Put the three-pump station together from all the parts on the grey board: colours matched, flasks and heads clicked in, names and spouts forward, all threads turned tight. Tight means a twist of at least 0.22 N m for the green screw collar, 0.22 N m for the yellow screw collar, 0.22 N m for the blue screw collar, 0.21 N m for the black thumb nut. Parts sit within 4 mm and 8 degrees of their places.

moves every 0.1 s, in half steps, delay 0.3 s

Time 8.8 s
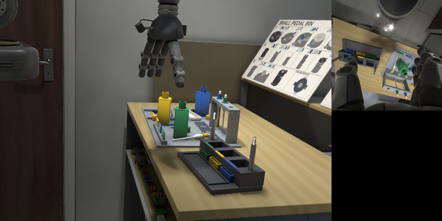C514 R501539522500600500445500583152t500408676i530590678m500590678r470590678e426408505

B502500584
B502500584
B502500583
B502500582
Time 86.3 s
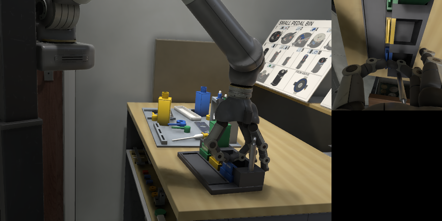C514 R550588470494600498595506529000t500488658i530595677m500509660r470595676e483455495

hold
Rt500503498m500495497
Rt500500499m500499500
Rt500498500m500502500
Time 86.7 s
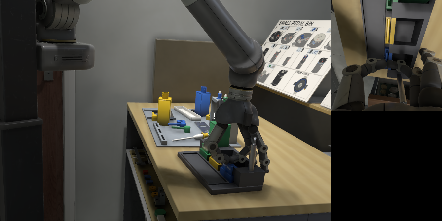C514 R550589470494600498595506529000t500488658i530595677m500509660r470595676e483455495

Rt500497500i500502499m500504500r500502499
Rt500493500i500515491m500509500r500514492
Ri500517490m500507500r500520489
Ri500516490r500518489
Ri500515490r500513491
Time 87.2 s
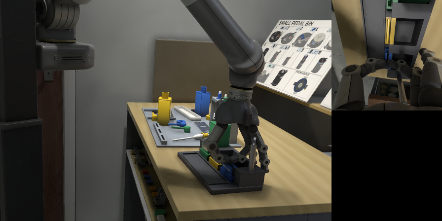C514 R550589470494600498595506529002t500486658i530596676m500511660r470596675e483455495

Ri500512491r500511492
Ri500508493r500508494
R498498500i500503497
R498486500i500505496r500501499
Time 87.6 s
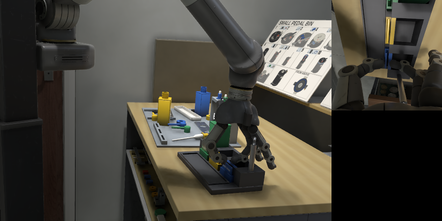C514 R550589470494600498595506529013t500481658i530619662m500517660r470618662e483455495

R494472499i500505496
R485462495i500504496r500501499
R476462493e474466495
R478470493i500502498r500503497e476474493
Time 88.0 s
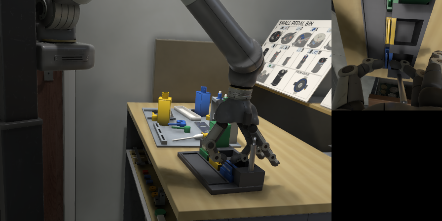C514 R550587470494600498595506529014t500480658i530622659m500517660r470623658e482453495

R483480496i500503497
Ri500505496
R498496498r500503497
Ri500502498
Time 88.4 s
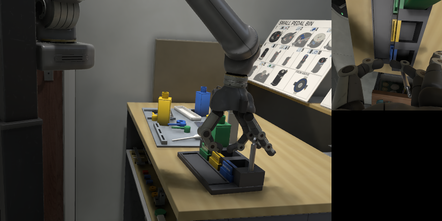C514 R546580469495600498595506530014t500480658i530622660m500517660r470623659e477447494

hold
Rm500501500
Rt500492508m500509507
Rt500470520m500531519
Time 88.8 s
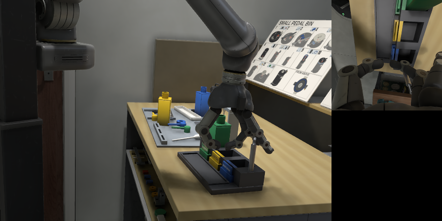C514 R545579469494600498595506530014t500480658i530625657m500517660r470622659e477446494

Rt500446520m500549519
Rt500440510m500555509
Rt500455499m500539500
Rt500474495m500524496
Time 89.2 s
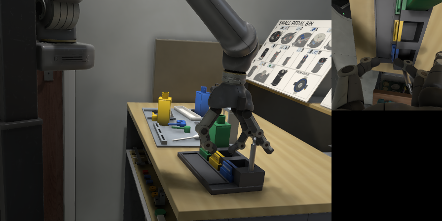C514 R545579469494600498595506529070t500454677i530625657m500547679r470622659e477446494

Rm500511498
Rm500505499
R500498502t500503500m500496500r500503498
R500480502t500512500m500488500
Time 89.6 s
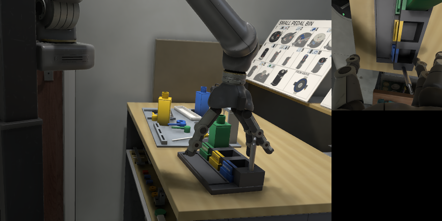C514 R545579469494600498595506529152t500409676i530625657m500589678r470622659e477446494

R500460508m500489500
R499446535t500510499m500490499
R503440569500498498500t500507499m500490499
R503450598500496500500t500507500m500489500
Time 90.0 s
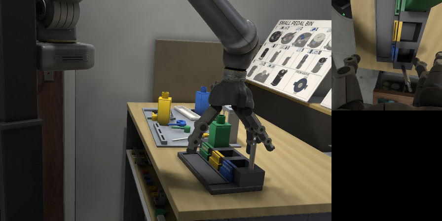C514 R545575470494600498595506529138t500418677i530625657m500579679r470624657e476444495

R502466614502496500500t500507500m500488500
R503478618502496500500t500507500m500488500
R504482620t500507500m500488500
R502484622502496500500t500508499m500488500e500476545
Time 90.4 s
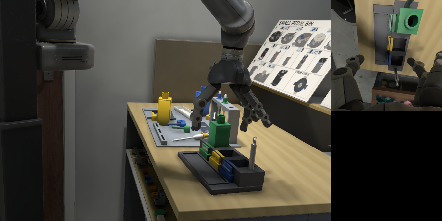C514 R546564489496600498595505531116t500426676i530625657m500566678r470625657e474433505

R502484620t500508499m500488500e499478543
R501484618502496500500t500509500m500488500e502482547
R504484622502496498500t500509500m500495500e504484548
R504484620t500510500m500495500
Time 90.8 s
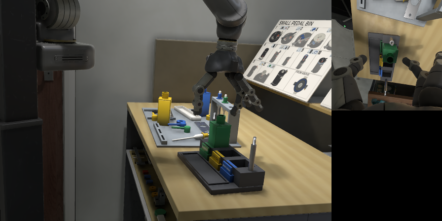C514 R546561515496600498594504534092t500435676i530625657m500551678r470625657e474427516

R503484618502496498500t500510500
R504484620t500510500
R504484620502496500500t500501500m500498500
R504484620502496500500t500503500i500497502m500493499r500497502
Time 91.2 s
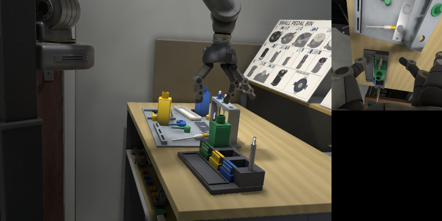C514 R547557542498600499593502536075t500445676i530625657m500544678r470625657e475424528

R502484620502496498500t500505500i500500499m500499500r500501500
R502484620t500505500i500501499m500502500r500501499
R504484620502496498500t500505500e512508546
R504484620e514512546
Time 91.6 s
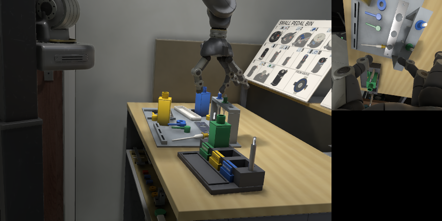C514 R548554568499600500592501539065t500450676i530622658m500539678r470623658e477423540

R503486618502496500500e515514550
R502486620502496498500e514516554
R502484620502496498500
R502484620502496498500
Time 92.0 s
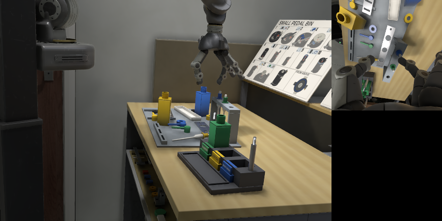C514 R548550595500600500591500541064t500455676i530625657m500542678r470624657e480426551

R504488620502496498500
R504500620502496498500
R502514614
R502536592502498498500
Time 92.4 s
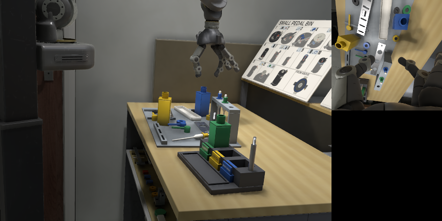C514 R549547622501600500590499544064t500455676i530625657m500542678r470625657e483431564

R502552565
R501550534
R501538512
R500522500
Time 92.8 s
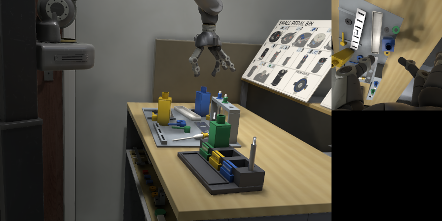C514 R549554642502600501589498545064t500455676i530625657m500543678r470625657e487441578

R500510498502498500500
hold
hold
hold
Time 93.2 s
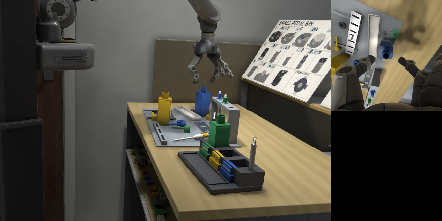C514 R549560644502600501589497546064t500455676i530625657m500543678r470625657e488444579

R500518498
R500538498e513520501
R500554500e517530502
R502558500
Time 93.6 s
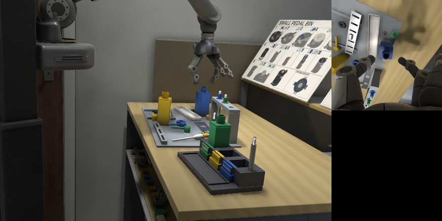C514 R549561644502600502589497546064t500455676i530625657m500543678r470625657e489445579

R500550500
R500536500
R500522500
R500510500
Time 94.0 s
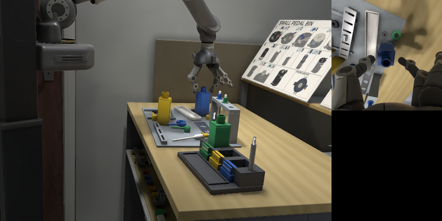C514 R549573644502600501589498546064t500455676i530625657m500543678r470625657e492451581

hold
hold
Rt500504500m500496500
Rt500505500m500495500
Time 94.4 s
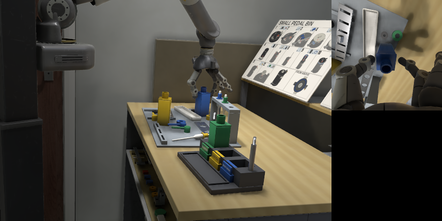C514 R549576644502600502589497546064t500455676i530625657m500543678r470625657e493453581

Rt500505500
Rt500505500m500495500
Rt500505500m500495500
Rt500506500m500495500
Rt500506500m500495500
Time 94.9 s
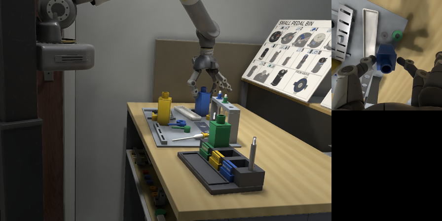C514 R549576644502600502589497546054t500460676i530625657m500538678r470625657e493453581

Rt500501500m500499500
Rt500504499i500498502m500493499r500498502
Rt500509497i500494505m500485496r500495504
Rt500513496i500493506m500480494r500493506
Ri500492506r500492506
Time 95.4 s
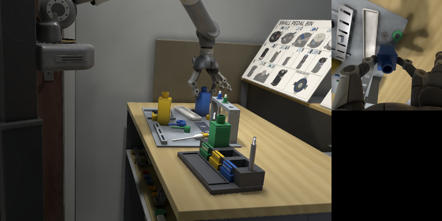C514 R549576644502600502589497546047t500464676i530625657m500534678r470625657e493453581

Rt500513497i500492506m500480495r500492506
Ri500492506r500492506
Ri500492505m500480494r500492505
R500496500i500492505r500492505
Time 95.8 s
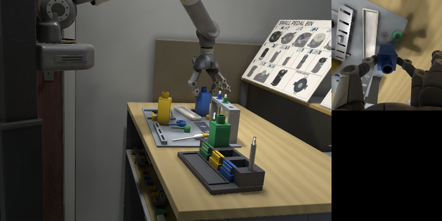C514 R549576644502600502589497546044t500465676i530616664m500533678r470616663e493453581

R500480500i500492505r500492505
R500456498i500492505r500492505
R499422494i500492504r500492504
R500398490i500494503r500492504
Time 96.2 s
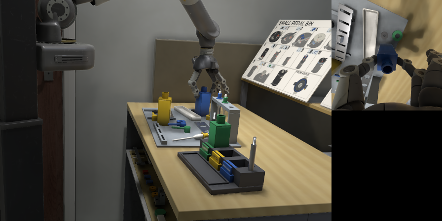C514 R549575644502600502589497546044t500465676i530606670m500533678r470607670e492452581

R502384481
R502382471i500496502r500496502e470442466
R502388452498502500500e470442455
R503402430e468444450
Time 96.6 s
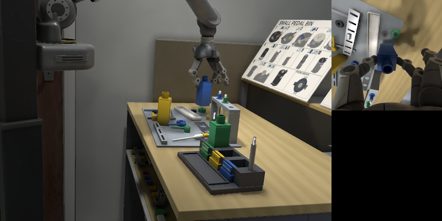C514 R549557642503600502589497546044t500465676i530598675m500533678r470597675e486440577

R506426407500504502500e467448444
R507452390500504502500e470456439
R508478379498504502500
R508494377498504502500
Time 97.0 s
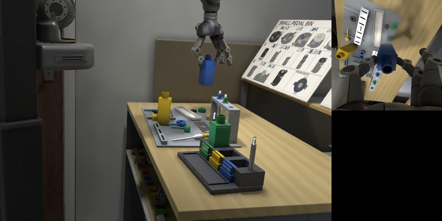C514 R550534630503600502589496545044t500465676i530595676m500533678r470595676e479427565

R509502375500504500500
R508502376500504500500
R508500376498504500500
R508500376498504500500
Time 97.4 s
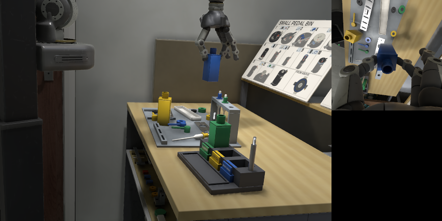C514 R552530604503600502591497542044t500465676i530595677m500533678r470595676e473420552

R508500376
R508500376498504500500e487494450
R508500376498506500500
R508502377
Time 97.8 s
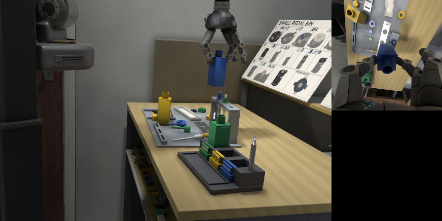C514 R554530576503600502592497540044t500465676i530595677m500533678r470594676e469417542

R508500377500504500500
R508500377
R508502377500504500500
R508502376498504500500
